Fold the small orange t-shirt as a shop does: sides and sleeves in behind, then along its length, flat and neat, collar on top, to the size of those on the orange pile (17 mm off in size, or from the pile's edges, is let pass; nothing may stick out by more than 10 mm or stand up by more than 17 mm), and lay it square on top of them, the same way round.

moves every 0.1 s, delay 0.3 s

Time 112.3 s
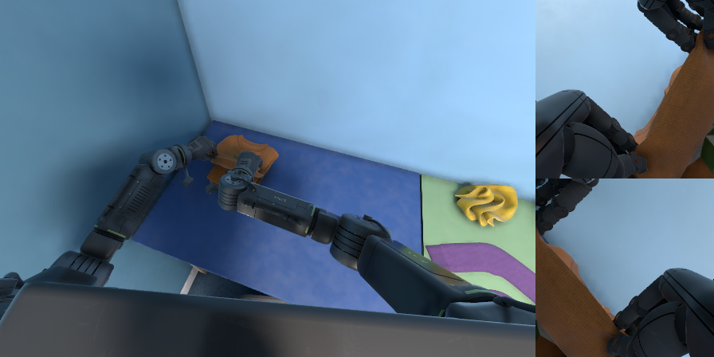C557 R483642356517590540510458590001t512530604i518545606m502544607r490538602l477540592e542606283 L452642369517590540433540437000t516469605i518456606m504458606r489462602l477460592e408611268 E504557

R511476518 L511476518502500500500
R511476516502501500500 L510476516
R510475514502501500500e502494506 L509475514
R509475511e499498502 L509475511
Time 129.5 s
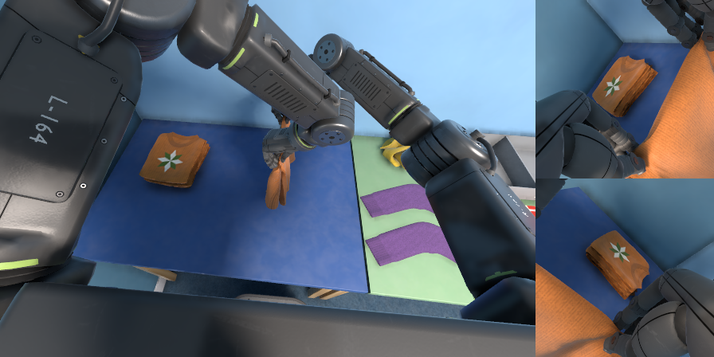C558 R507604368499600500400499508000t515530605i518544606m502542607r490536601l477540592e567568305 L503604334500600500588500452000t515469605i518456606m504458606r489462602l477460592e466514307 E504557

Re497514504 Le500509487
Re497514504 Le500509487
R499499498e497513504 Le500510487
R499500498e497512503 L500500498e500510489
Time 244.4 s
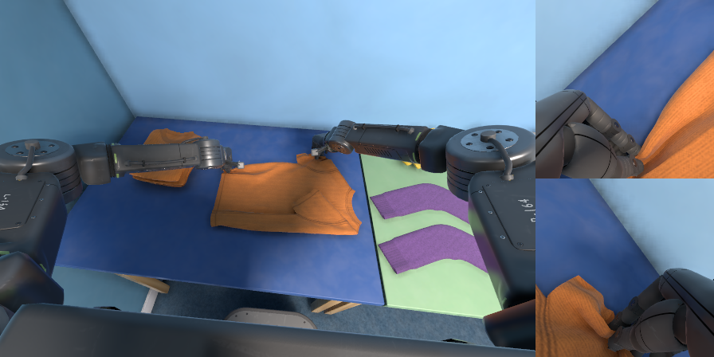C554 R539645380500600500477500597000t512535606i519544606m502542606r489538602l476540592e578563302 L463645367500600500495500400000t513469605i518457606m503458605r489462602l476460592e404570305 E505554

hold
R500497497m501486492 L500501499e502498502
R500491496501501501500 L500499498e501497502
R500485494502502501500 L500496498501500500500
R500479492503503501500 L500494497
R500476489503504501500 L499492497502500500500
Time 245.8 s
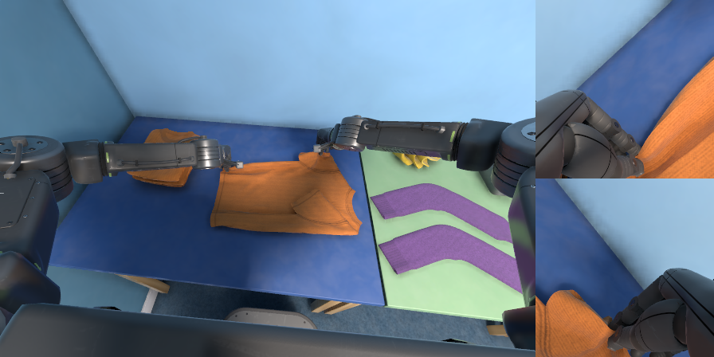C555 R539631371499600507486493599000t512535606i519544606m503543607r489538602l476540592e590555296 L463641364500600504495504400000t513469605i518457606m503457606r489462602l476460592e402568303 E505554

R499487473504507501500 L500494492504500500500
R499491473504507500500 L499495492504500500500
R499492474504507500500 L499495492
R499495476504507500500e506501495 L500495493503500500500
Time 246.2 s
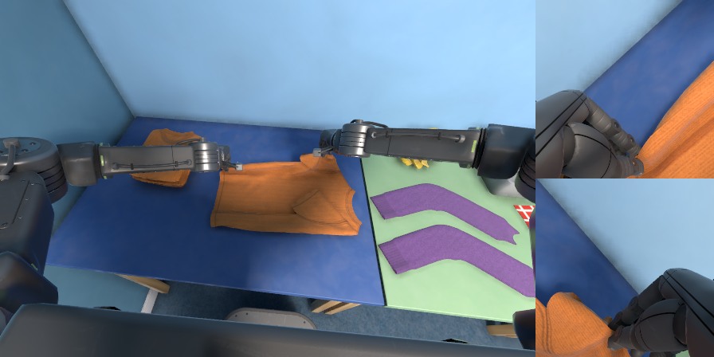C555 R539625364499599512494488599000t512535606i519544606m503543607r489538602l476540592e596554292 L463639363500600507495507400000t513469605i518457606m503457606r489462602l476460592e400567302 E505554

R499496479503506500500 L500496493503500500500
R500498485502504500500
hold
L500499498
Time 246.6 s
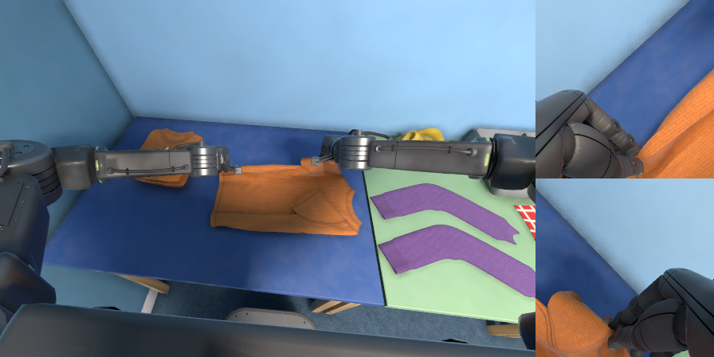C555 R539623357500599516501484599000t512535606i519544606m503543607r489538602l476540592e599554290 L463637361500599511495511401000t513469605i518457606m503457606r489462602l476460592e399568301 E505554

hold
R500500498
hold
hold
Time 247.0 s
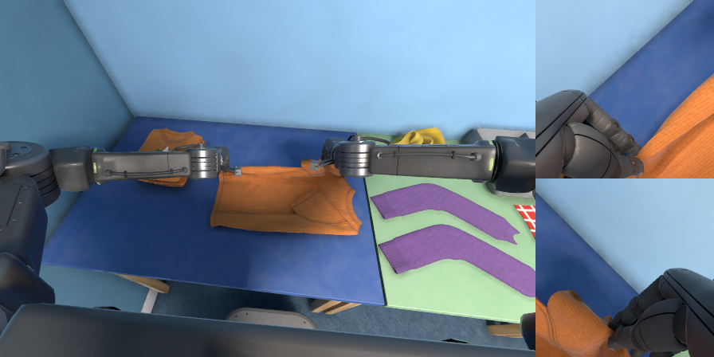C555 R539623355501599517503483599000t512535606i519544606m503543607r489538602l476540592e599554289 L463637360500599512496512401000t513469605i518457606m503457606r489462602l476460592e398568301 E505554

R499499499e503517495
Re506536488
Re506550483
Re504555480
Re501556478
Re496557477
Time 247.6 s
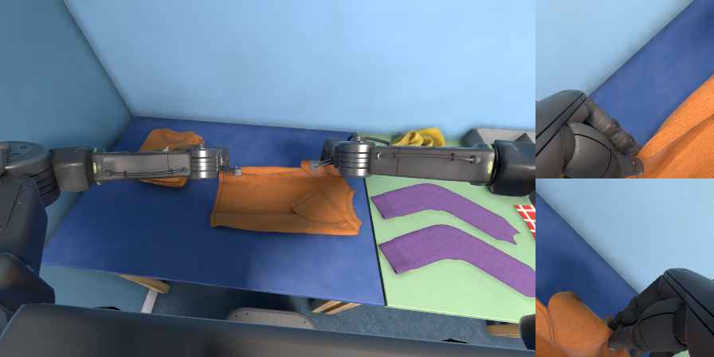C555 R538623355500599517503483599000t512535606i519544606m503543607r489538602l476540592e601562287 L463637360500599512496512401000t513469605i518457606m503457606r489462602l476460592e398568301 E505554

Re490557477
Re485558476
Re479558476
Re472557476
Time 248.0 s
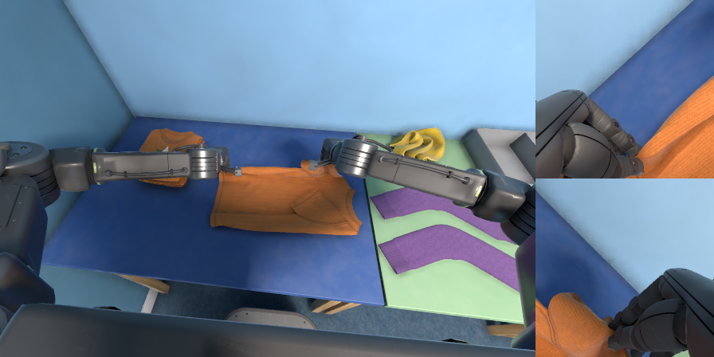C555 R538623355500599516502484599000t512535606i519544606m503543607r489538602l476540592e600579281 L463637360500599512496512401000t513469605i518457606m503457606r489462602l476460592e398568301 E505554

Re465557475
Re458555475
Re450553475
R502500499e443549476
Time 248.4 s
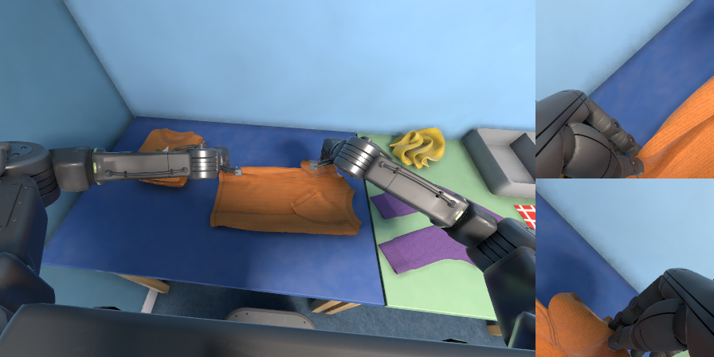C555 R538623355500599516502484599000t512535606i519544606m503543607r489538602l476540592e593596273 L463637360500599512496512401000t513469605i518457606m503457606r489462602l476460592e398568301 E505554

Re435545477
R502500497501501500500e439536479 L500499498
R501501493501502500500e455525482 L500499496501500500500
R500502489502503499500 L500499494502500500500
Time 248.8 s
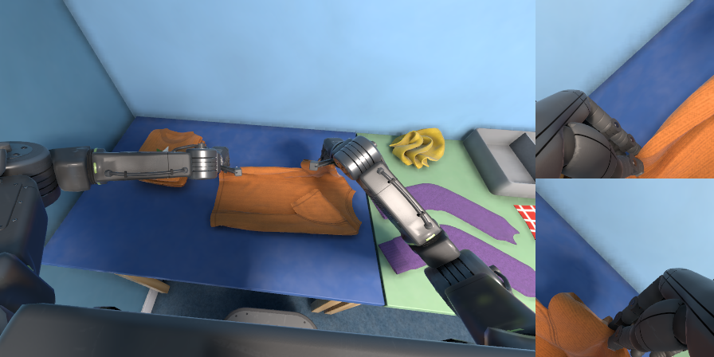C555 R539623355500599516502484599000t512535606i519544606m503543607r489538602l476540592e577612266 L463637360500599512496512401000t513469605i518457606m503457606r489462602l476460592e398568301 E505554

R499503485503505499500 L500500492503500500500
R499505482504505499500 L500500491503500500500
R499506480504506500500 L500501490503500499500
R499508479504506500500 L500501490503500499500
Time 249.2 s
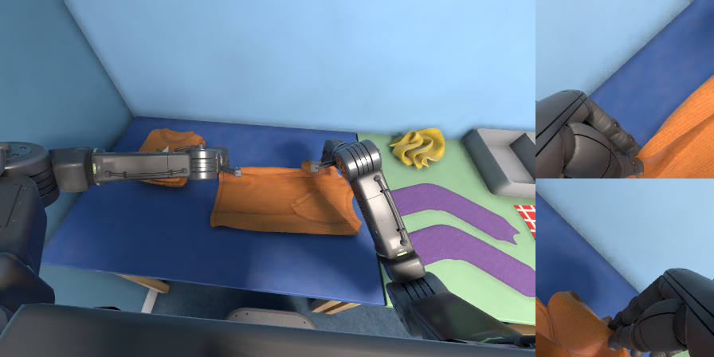C555 R539624353500599517504483598000t512535606i519544606m503543607r489538602l476540592e566618260 L463637360500599513496513401000t513469605i518457606m503457606r489462602l476460592e398568300 E505554

R499509479504506500500 L500501490504500500500
R499511478504506499500 L499501490504500500500
R499512478504506499500 L499502489504500500500
R499513479504506499500 L500503489
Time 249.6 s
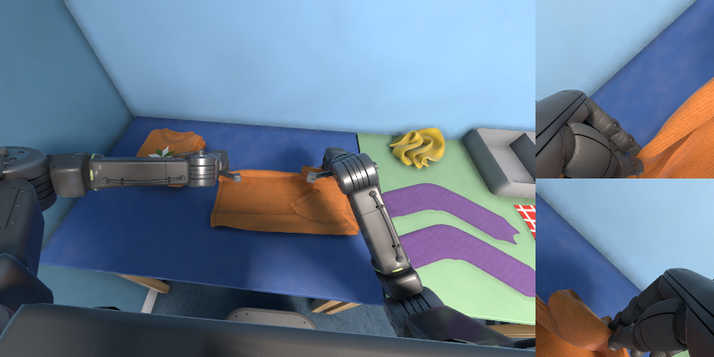C555 R539626347502598521510479597000t512535606i519544606m503543607r489538602l476540592e565621253 L463637357501599516496516401000t513469605i518457606m503457606r489462602l476460592e396569299 E505554

R499514480504506499500 L500504490503500500500
R499516481504506499500 L500505490503500500500e500504498
R500517482505506499500 L500506491503500500500e500504498
R500519482505506499500 L500507491503500500500e500504498
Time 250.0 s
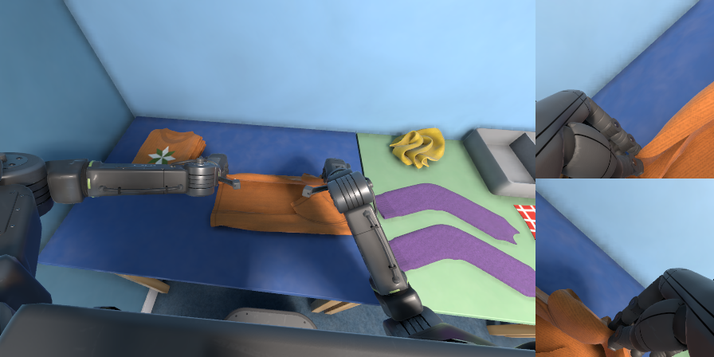C555 R538630341504597525516475595000t512535606i519544606m503543607r489538602l476540592e564623245 L462638354501598520496520402000t513469605i518457606m503457606r489462602l476460592e395571297 E505554

R500519484504505499500 L500508492503500500500
R500519485504505500500 L500508492
R500518488503504500500 L500507494502500500500
R500517489503504500500 L500506495
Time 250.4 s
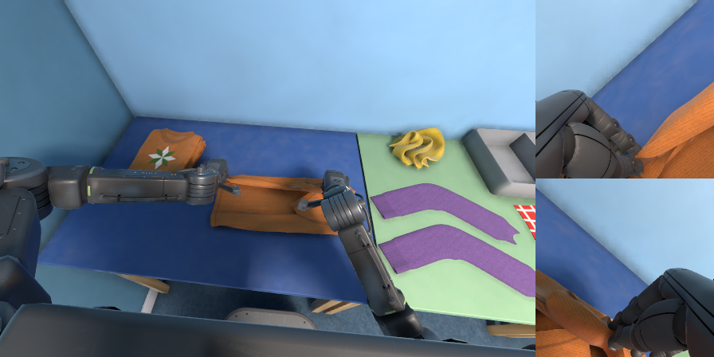C555 R538635336507595529522470593000t512535606i519544606m503543607r489538602l476540592e562625236 L462640352501597523496523403000t513469605i518457606m503457606r489462602l476460592e395572297 E505554

R499515491502503499500 L500506495502500500500
R499512493
L500503497
hold
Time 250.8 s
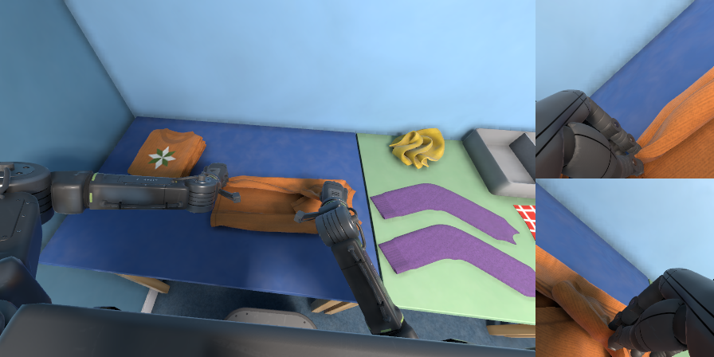C555 R538641333509594532526467591000t512535606i519544606m503543607r489538602l476540592e561625231 L462643350501597525496525403000t513469605i518456606m503457606r489462602l476460592e395574296 E505554

R501501499500501500500
R501500499
hold
hold
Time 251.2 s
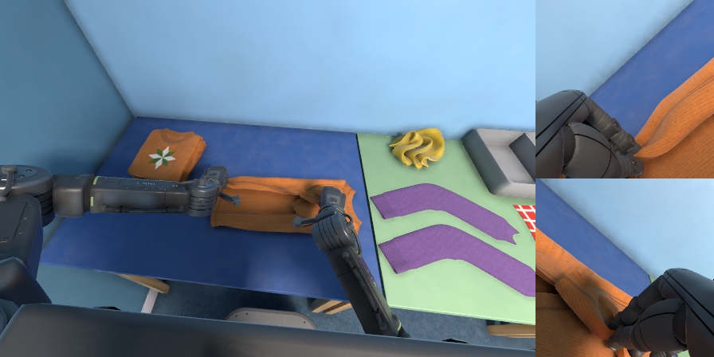C554 R538643332510594533526466590000t512535606i519544606m503543607r489538602l476540592e560625229 L462644350501597526496526403000t513469605i518456606m503457606r489462602l476460592e395575296 E505554

R500499498t506540477i497478489m501489493r500502500l500502500 L500499498t505463478i497522488m501510494r500498500l500499500
R500499497t503520490i498494497m500500497r500507500l498509501 L500499497499500500500t502480491i499508496m501499498r499490501l498492501
R500498496500499501500t501493499i499512500m500514500r498520501l499521501 L500498496t500506499i500488500m501490499r499482502l499480501
R500498496t501482499i499517499m500516499r499525501l500521500 L500498496t500517500i499481499m501484500r500476501l500477500
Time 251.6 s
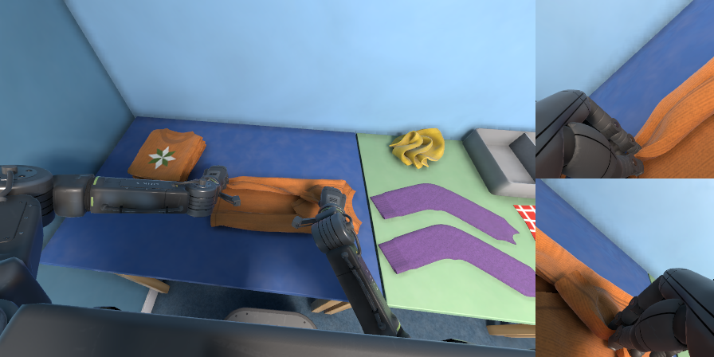C555 R538643332510594532527466590000t512535606i519545606m503543607r489538602l477540592e560625229 L462644350501597526496526403000t512469605i518456606m502457606r489461602l477460592e395575296 E505554

R500498496t501475499i500518498m501514498r500518500 L500498496t500520500i499480499m501485500r500484500
R500499496499499500500t500481500i500511499m500511499l501507499 L500498496t500514500i499488499m501487500r501491498
R500499496t500492500i500504500m500505500r501502499l501504499 L500498496499500500500t500505500i500497500m501494500l501497499
R500498496t500499500 L500498496
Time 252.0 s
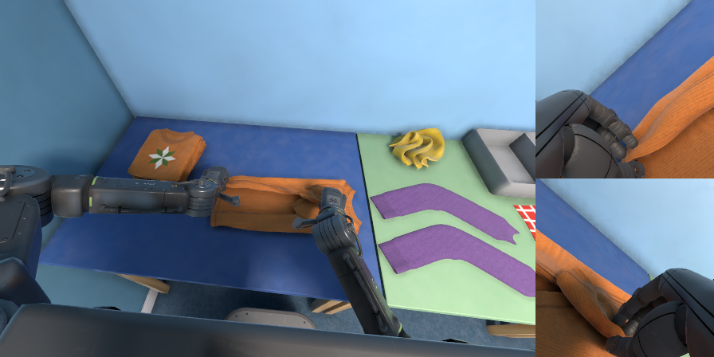C555 R538643331509594533527466590025t513522604i517560606m503558605r488562603l476561592e560625228 L462643349501597525496525403027t513481605i518439605m503442605r489439603l476437593e395574295 E505554

R500498495i500499500 L500498496t500499500
R500498495499499500500 L500498496
R500496492499498500500 L500496494499500500500
R500494490499497501500 L499494491498500500500
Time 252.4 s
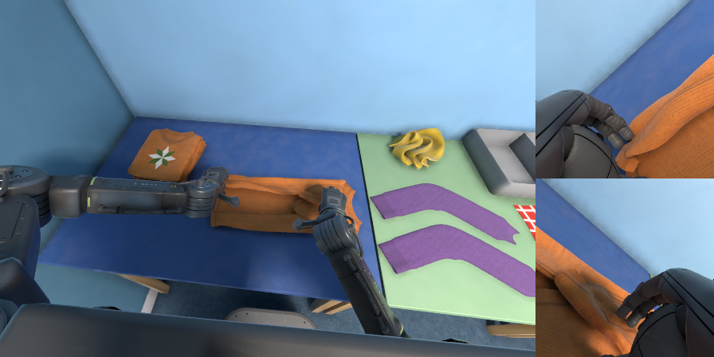C555 R538642330509594532526467591037t513515604i518564605m503564605r489564602l477565591e561625228 L462643348501597524496524403037t513486605i518436605m504436605r489436602l477435592e394574295 E505554

R501491487499495501500e513498495 L499492488498501500500
R501489486498494501500e516497495 L499490487497501500500
R501487488497493501500e518497499 L499488488497502500500
R501485491496492501500 L499486491496502501500
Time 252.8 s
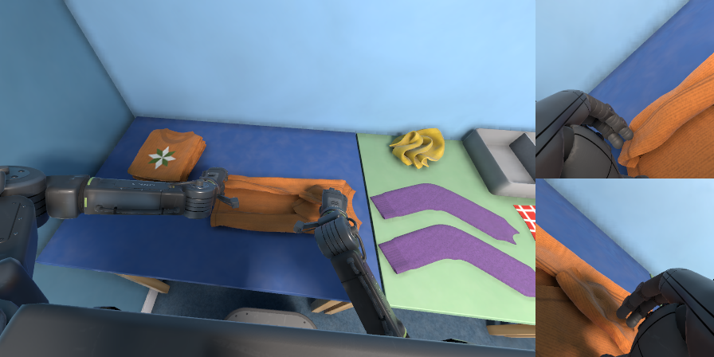C555 R537641327508595531524468592037t513515604i518564605m503564605r489564602l477565591e562624226 L462642346501597523496523403036t513485604i518436605m504436605r489436602l477434592e393573294 E505554

R502483494496491501500 L499484494496502501500
R503482496495490501500 L498482496496502501500
R504480497494490500500 L498481497495502500500e494484500
R503479498493490500500 L498480498495502500500
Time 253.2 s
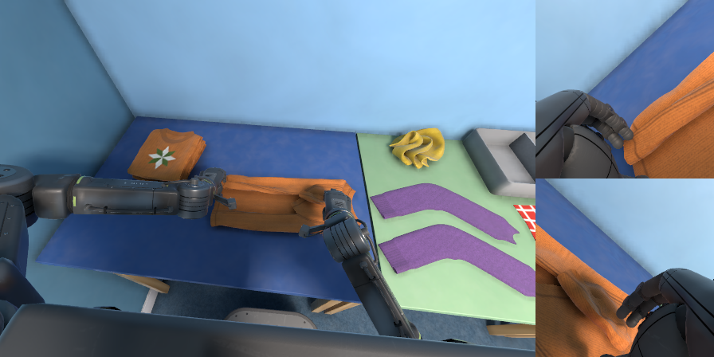C554 R538637324505596528516471594037t513515604i518564605m503564605r489564602l477565591e568623227 L461638343501598519494519402036t513485604i518436605m504436605r489436602l477434592e391571293 E505554

R503479499493490500500 L499481498495503500500
R499477501494490501500e522491528 L499481498496503500500
R490474504496488502500e561467552 L499482499496503500500
R498482500495491501500e595434567 L499484499
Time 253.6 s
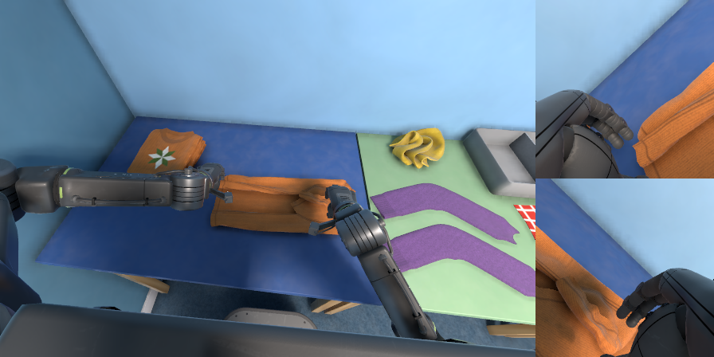C554 R538631323502598522507478597037t513515604i518564605m503564605r489564602l477565591e573622231 L460632342501599514491514401036t513485604i518436605m504436605r489436602l477434592e389566293 E505554

R507492498495496499500e589432557 L500489499497501501500
R515501495e559448533 L500494499
R512502496496502500500
L499498498500500500500
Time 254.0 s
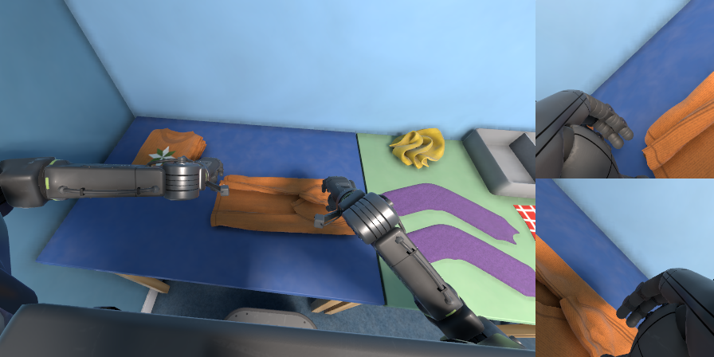C555 R536625324499598518496482598037t513515604i518564605m503563605r489564602l477565591e594609248 L460628342502599510489511401036t513485604i518436605m504436605r489436602l477434592e388563293 E505554

L499499499
hold
R500500500500499500500 L500500500500501500500
R501499500500496500500 L501499500500505500500
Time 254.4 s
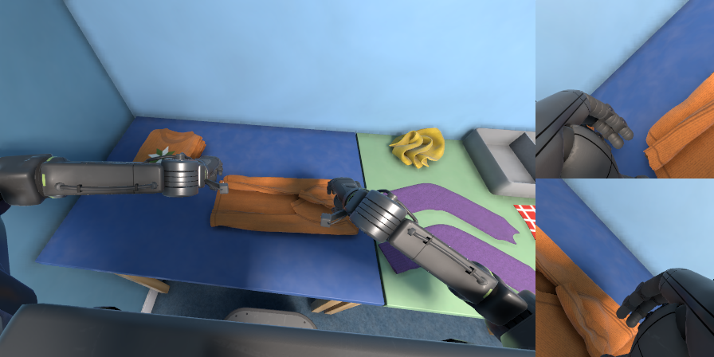C554 R539625323500599515498485599037t513515604i518564605m503563605r489564602l477565591e601603251 L460627342501600510489510401036t513485604i518436605m504436605r489436602l477434592e387562293 E505554

R501499501499492501500 L501499500499509499500
R501499502498489501500 L501499501498514499500
R501500503497486502500 L501500501498517498500
R501501504497484502500 L501500502498520498500
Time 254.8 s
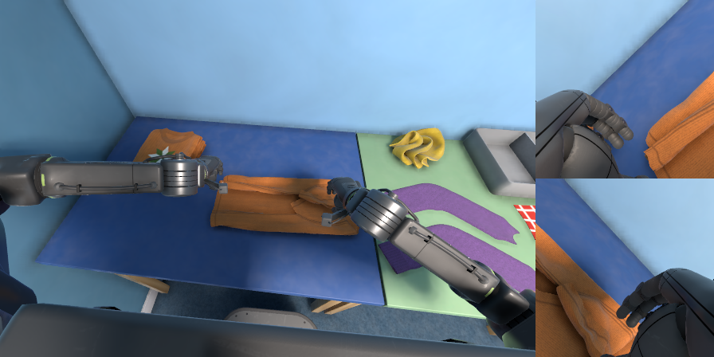C555 R539625324499599514495486599037t513515604i518564605m503563605r489564602l477565591e601602251 L460627342501600509485509402036t513485604i518436605m504436605r489436602l477434592e387562292 E505554

R502501505496482502500 L502500502497522498500
R502501505496481502500 L502500502497523499500
R502502505496481501500 L502501502497524499500
R502502505496480501500 L502501503497524499500e501484504
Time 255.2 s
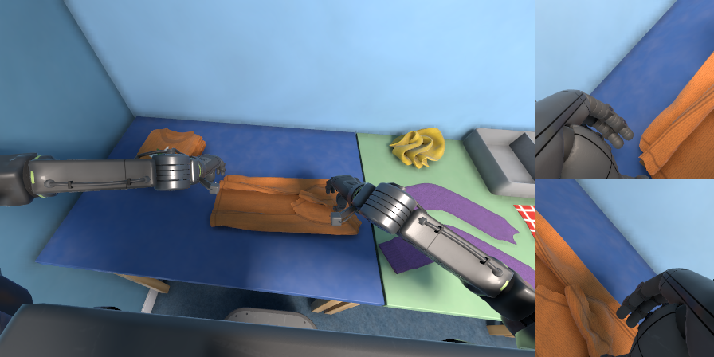C555 R539626325495599511479489597037t513515604i518564605m503563605r489564602l477565591e605597251 L461627342504600506466507406036t513485604i518436605m504436605r489436602l477434592e385560290 E505554

R502503505496480501500 L502502503497525499500
R502503506496480501500 L502502503497525499500
R502504506496480501500 L502502504497525499500
R501505505496481501500 L502502504497524499500e511483514
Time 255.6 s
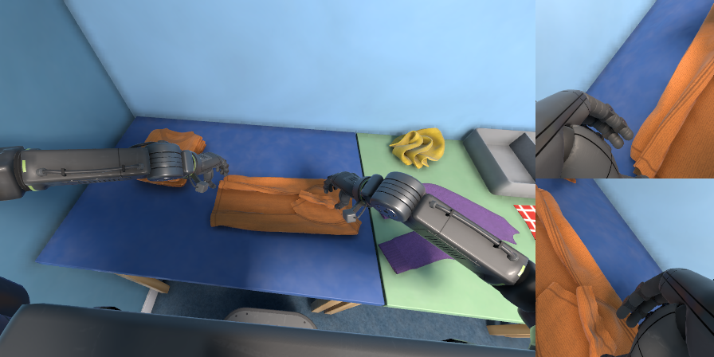C555 R540627326493600505459493591037t513515604i518564605m503563605r489564602l477565591e608593253 L461628343506600501444504418036t513485604i518436605m504436605r489436602l477434592e384556290 E505554

R501506505497481501500 L502503505498524500500e511490513
R501506505497481500500 L502504505498523500500e510498511
R501507504497482500500 L503505504498523500500
R500508504497482500500 L503505504498523500500
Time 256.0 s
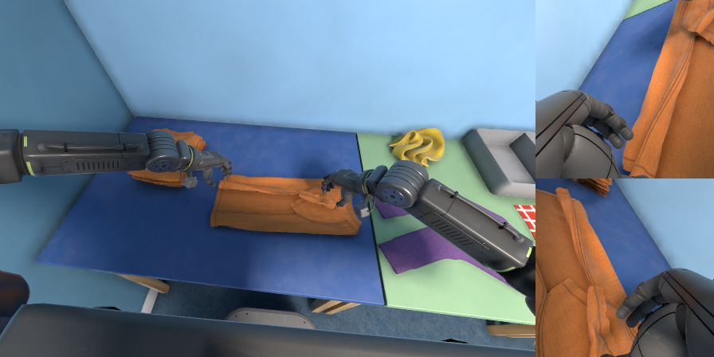C555 R540628328492600499442496581037t513515604i518564605m503563605r489564602l477565591e609589256 L462629344506600496424502435036t513485604i518436605m504436605r489436602l477434592e387551294 E505554

R500508504498483500500 L503506503498522500500
R500509503498484500500 L503505502499522500500
R501509503499485499500 L503506502499521499500
R501509502499486499500 L503506502500519500500
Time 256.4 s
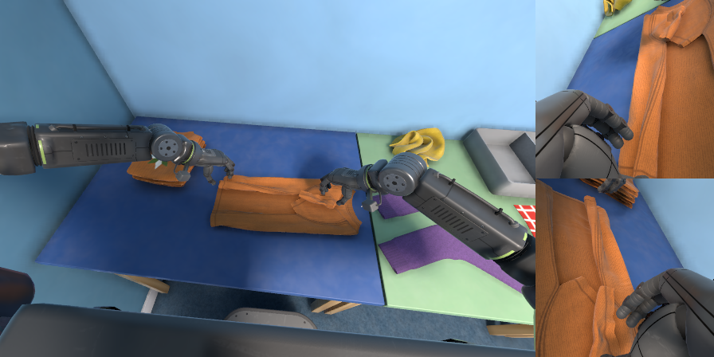C555 R540631329493600494427499568037t513515604i518564605m503563605r489564602l477565591e608589259 L462631346504600492411500454036t513485604i518436605m504436605r489436602l477434592e390553296 E505554

R501509502500487500500 L502507502500518500500
R501509502500487500500 L502509503500517500500
R500511502500488500500 L502512502500516500500
R500512502500489500500 L502514503500515500500
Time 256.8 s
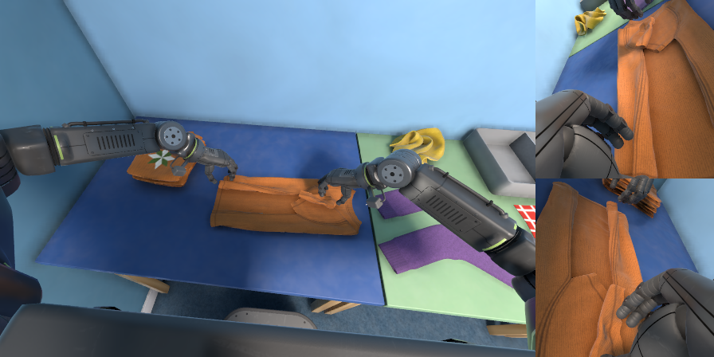C555 R541634330494600492417500556037t513515604i518564605m503564605r489564602l477565591e607589262 L463633347502600491403500474036t513485604i518436605m504436605r489436602l477434592e393558298 E505554

R500514501500491500500 L501516502500512500500
R500514500 L501516501500508500500
R500513499 L500516500e510509506
R500512499 L500515499
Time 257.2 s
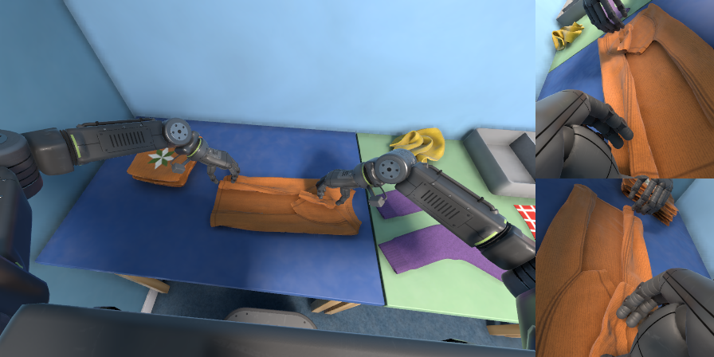C555 R541637331495599491411500546037t513515604i518564605m503563605r489564602l477565591e605590264 L464637348501600490400500490036t513485604i518436605m504436605r489436602l477434592e397563301 E505554

R499511498 L500513498
R498508496 L500509495
R497504493 L500505493
R496501491 L499502490
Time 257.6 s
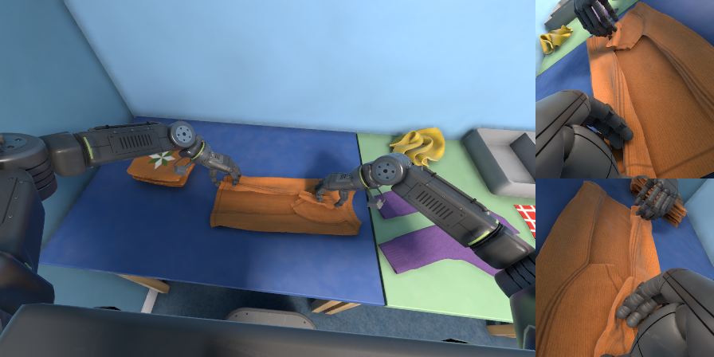C555 R541641331495599491410500544037t513515604i518564605m503563605r489564602l477565591e604592264 L464642348500599490400500494036t513485604i518436605m504436605r489436602l477434592e399565302 E505554

R495500489 L499500488
R495500488 L499499487
R494500487 L499499486
R494500486 L499500485
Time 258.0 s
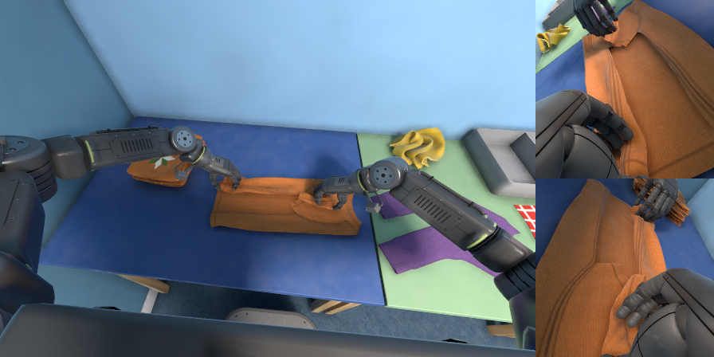C555 R540642329495599491410500544037t513515604i518564605m503563605r489564602l477565591e604592263 L464643346500600490400500494036t513485604i518436605m504436605r489436602l477434592e398565301 E505554

R493499485 L499500483
R493499485 L499500482
R493499484 L499500482
R493500483 L499500481
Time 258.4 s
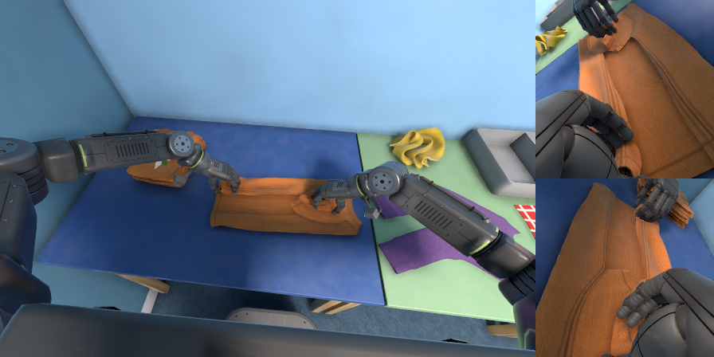C555 R538643325496600491410500544037t513515604i518564605m503563605r489564602l477565591e605592261 L463643342500600490400500493036t513485604i518436605m504436605r489436602l477434592e395565299 E505554

R492500482 L499500480
R492500481 L499500479e493494495
R491500481 L499500479e493496494
R492500481 L500498481e494496495
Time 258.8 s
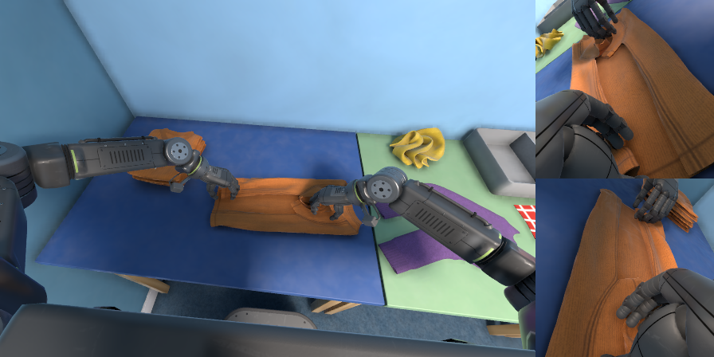C555 R536643321496600491410500544037t513515604i518564605m503563605r489564602l477565591e606593259 L463643336500600490400500493036t513485604i518436605m504436605r489436602l477434592e392564297 E505554

R492499483 L500495483e494495495
R494494485 L500490487
R495489487 L500485489
R496484490 L500483492
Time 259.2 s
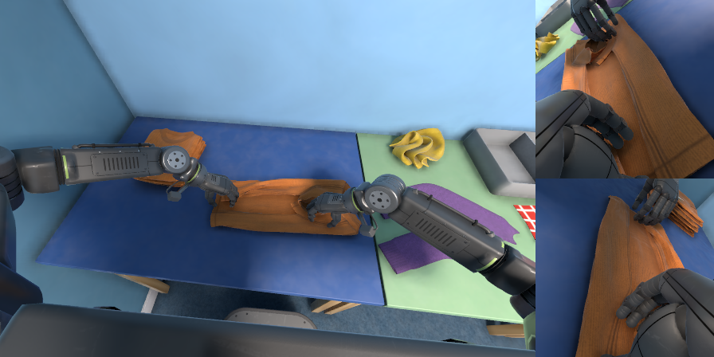C555 R533643315495600491410500544037t513515604i518564605m503563605r489564602l477565591e607593257 L463644331500600490400500493036t513485604i518436605m504436605r489436602l477434592e390563295 E505554

R498482493 L499482495500499500500
R499482496500501500500 L500482496500497500500
R501483498500503500500 L500483497500496500500
R501484498500505500500 L500484498500494500500
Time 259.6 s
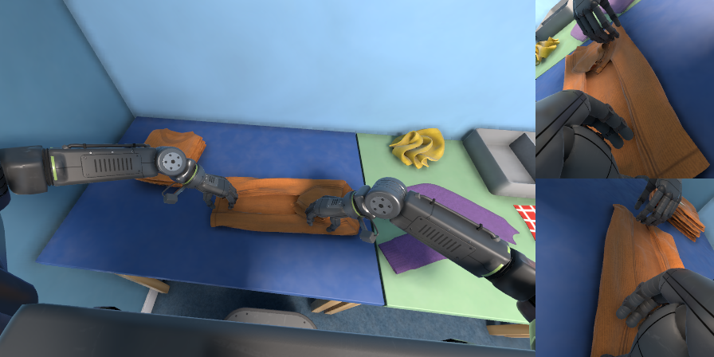C555 R532639312495600491410500544037t513515604i518564605m503563605r489564602l477565591e608592256 L463639328500600490400500493036t513485604i518436605m504436605r489436602l477434592e388560294 E505554

R502485499500507500500 L500485498500492500500
R502485498500508500500 L499485499500491500500
R503486498500509500500 L499486498500490499500
R504487498500510500500 L499486499500490500500
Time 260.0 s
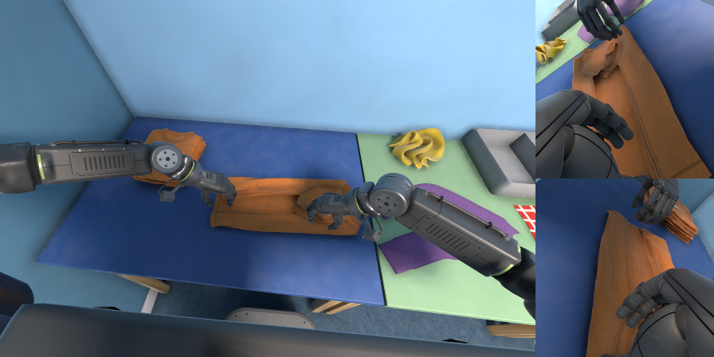C555 R532634312495600491412500547037t513515604i518564605m503563605r489564602l477565591e609590255 L463634327501600490401500488036t513485604i518436605m504436605r489436602l477434592e386557292 E505554

R504487499500510500500 L499487498500489500500
R504488499500510500500 L499488499500489500500e495490495
R504489499500510500500 L499489499500489500500e496490496
R504490499500510500500 L499490499500490500500
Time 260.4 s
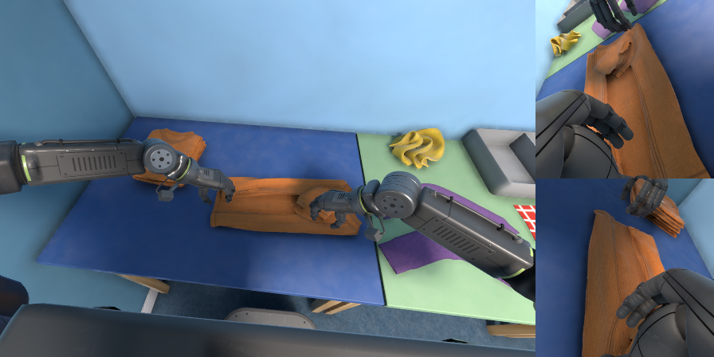C555 R533630312494600492417500556037t513515604i518564605m503563605r489564602l477565591e611588254 L462630327502600490403500477036t513485604i518436605m504436605r489436602l477434592e384555290 E505554

R504492499500509500500 L499492499500491500500
R503494498 L499494499500493500500
hold
hold
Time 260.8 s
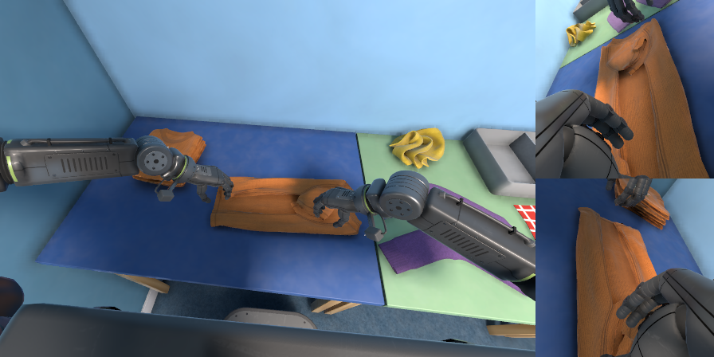C555 R534627312494599492423500564037t513515604i518564605m503563605r489564602l477565591e612587253 L462627327503600491406500467036t513485604i518436605m504436605r489436602l477434592e382552288 E505554

hold
hold
hold
R496499503 L500499502500501500500
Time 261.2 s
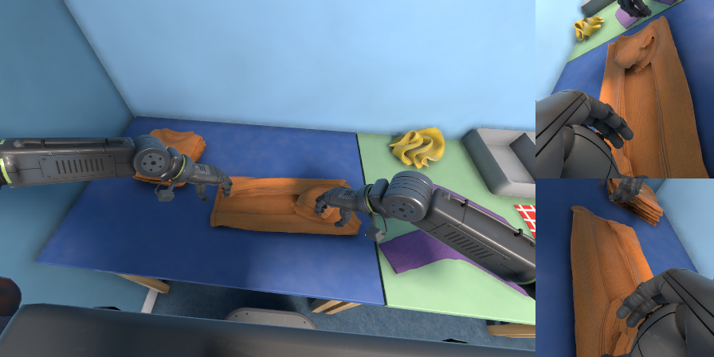C555 R535626311493599492425500566037t513515604i518564605m503563605r489564602l477565591e613587252 L462626327503600491407500463036t513485604i518436605m504436605r489436602l477434592e382551288 E505554

R491499508500499499500 L499499505500502501500
R486500512500497499500 L498500509
R483500515 L497500511501503502500
R481500516501496499500 L497501512501503502500
R479499518501496499500 L497500512501503502500
R477499518501495498500 L497500513501504502500
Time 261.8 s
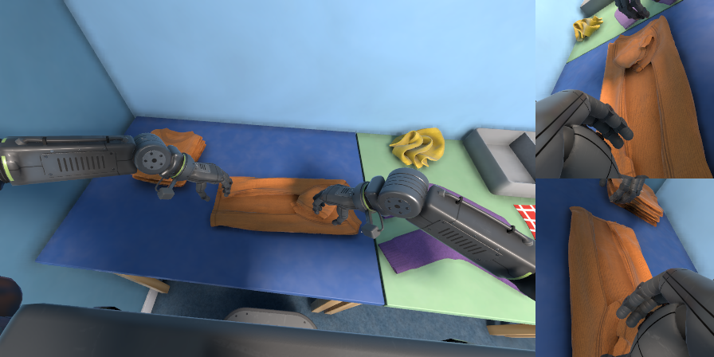C555 R532626314494600492424501565037t513515604i518564605m503563605r489564602l477565591e609589256 L461626329503600491407499464036t513485604i518436605m504436605r489436602l477434592e383551289 E505554

R476499520501495499500e477507529 L497500514501504502500
R474499520501495499500 L497501515500504503500
R473499521501494499500 L497502515500504503500
R472500521500494499500 L497502515500504503500
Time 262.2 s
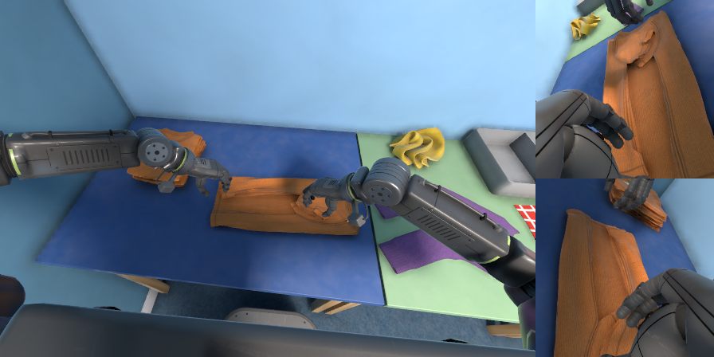C555 R526626319496600492421502562037t513515604i518564605m503563605r489564602l477565591e603593264 L460626333500600491405497468036t513485604i518436605m504436605r489436602l477434592e384552291 E505554

R471500522500494498500 L497502515501504502500
R470500522501494499500 L496503515501505502500
R469500522501494499500 L496503515501505502500
R469500521501493499500 L496504514501505502500
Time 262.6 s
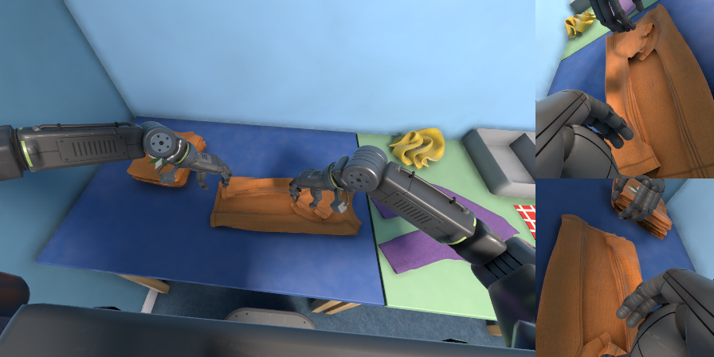C555 R518627326498600492418502557037t513515604i518564605m503563605r489564602l477565591e595595273 L459627338497600491404495472036t513485604i518436605m504436605r489436602l477434592e387553293 E505554

R469500521501493499500 L497504513501505502500
R469500520501493499500 L497505513500505502500
R468501520501493499500 L497506513500505501500
R467501520501493500500 L496508513500506501500
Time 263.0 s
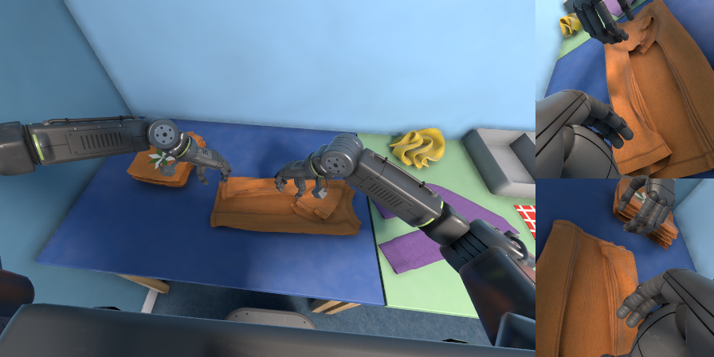C555 R509627333500600492414504551037t513515604i518564605m503563605r489564602l477565591e586595281 L458628343495600492403493477036t513485604i518436605m504436605r489436602l477434592e389554296 E505554

R466503520500492500500 L496510512500506501500e511506509
R465505520500491500500 L496512511500506502500e513506511
R464508520500491500500 L497514510500506501500
R465510519500491500500e460489520 L497515509500505501500
